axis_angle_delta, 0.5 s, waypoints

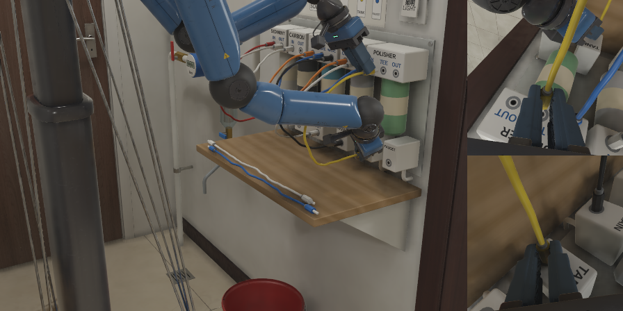R 585 -196 84, 49 56 -67, 1 77 64, 13. L 547 -229 313, 50 -23 -83, 2 97 -25, 13. Base. Camera -396 -1253 590, 46 82 -34, 87 -50 -2

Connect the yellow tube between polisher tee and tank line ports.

right position: -0.1 -0.1 0.0; rotation: -0.16 -0.68 -0.71 1.0; gripper: 0.0
left position: 2.6 0.0 -0.3; rotation: -0.10 0.99 0.02 0.4; gripper: 0.0
base: 0.2 0.0 0.1
